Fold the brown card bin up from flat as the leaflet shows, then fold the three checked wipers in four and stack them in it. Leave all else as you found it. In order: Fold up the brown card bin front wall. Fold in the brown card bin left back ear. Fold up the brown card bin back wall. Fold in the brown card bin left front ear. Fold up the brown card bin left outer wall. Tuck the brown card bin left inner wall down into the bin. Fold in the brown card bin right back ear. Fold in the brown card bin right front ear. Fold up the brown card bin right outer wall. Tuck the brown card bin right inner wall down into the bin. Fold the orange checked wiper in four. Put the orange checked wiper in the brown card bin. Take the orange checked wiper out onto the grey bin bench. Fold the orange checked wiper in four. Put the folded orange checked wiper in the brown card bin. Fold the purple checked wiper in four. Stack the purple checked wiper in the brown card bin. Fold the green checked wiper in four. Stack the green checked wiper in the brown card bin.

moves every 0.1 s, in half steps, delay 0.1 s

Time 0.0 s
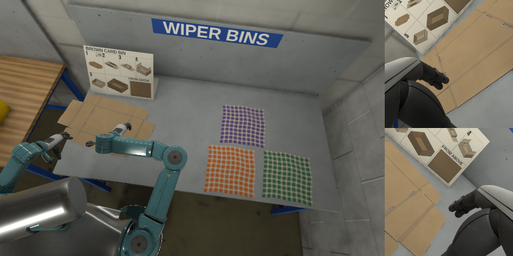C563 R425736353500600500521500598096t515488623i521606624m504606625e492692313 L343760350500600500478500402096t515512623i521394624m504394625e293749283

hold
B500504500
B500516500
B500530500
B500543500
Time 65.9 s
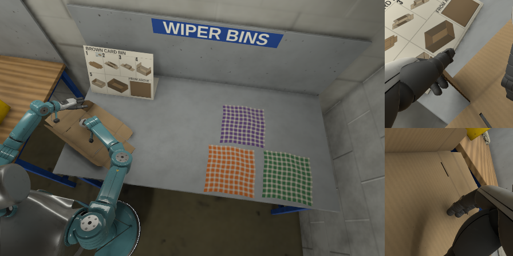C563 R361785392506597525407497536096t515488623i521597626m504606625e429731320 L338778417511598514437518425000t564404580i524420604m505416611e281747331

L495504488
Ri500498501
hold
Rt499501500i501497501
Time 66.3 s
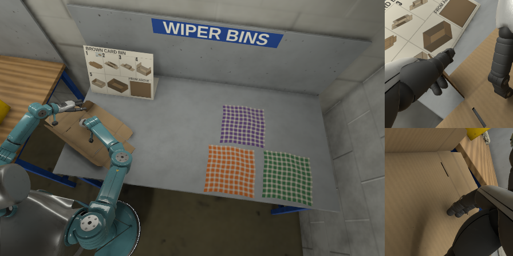C563 R361785392506597525407497536096t515487623i520596626m504606625e428731320 L337778414511598514436518425000t564404580i523419605m505416611e279748330

hold
Ri501496501
hold
Ri500497501 L500500500
Rt501499500i500498500 Li501501500
Ri500499500
Ri501500500
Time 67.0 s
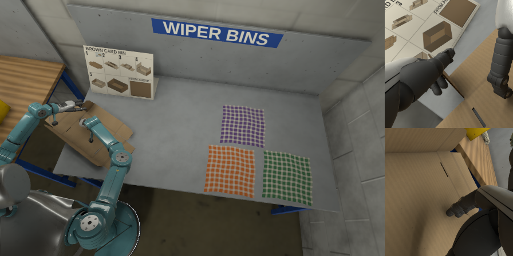C563 R361785392506597525407496536096t515488623i521595627m504606625e428731320 L337778414511598514436518425000t564404580i523419605m505416611e279748330

Ri501499500
hold
Ri501500500
hold
Rt500501500
Li500500499
Ri500499500
Li499500499
Li499500500
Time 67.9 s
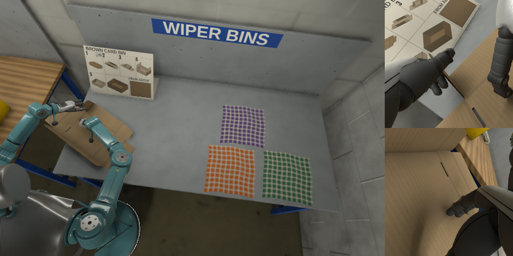C563 R361785392506597525407496536096t515488623i521596626m504606625e429731320 L337778414511598514436518425000t564404580i523420604m505416611e279748330

Ri501500500
hold
Rt500501499
Ri500499500 Li501500501
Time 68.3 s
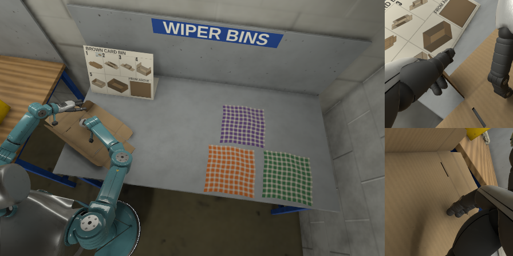C563 R361785392506597525407497536096t515488623i521596626m504606625e429731320 L337778414511598514436518425000t564404580i522420604m505416611e279748330

Rt500502500
Rt500500501
Rt500499501i500498501
hold
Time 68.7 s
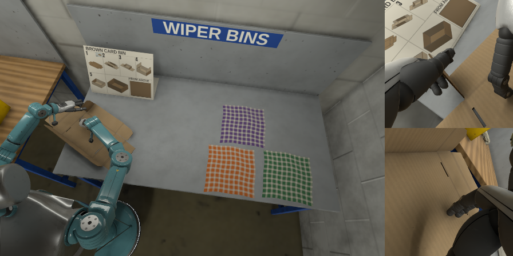C563 R361785392506597525407497536096t515489623i521596626m504606625e428731320 L337778414511598514436518425000t564404580i523420605m505416611e279748330

hold
Ri501498500
hold
Ri501499500 Li500500499
Ri500497501
Ri500496501
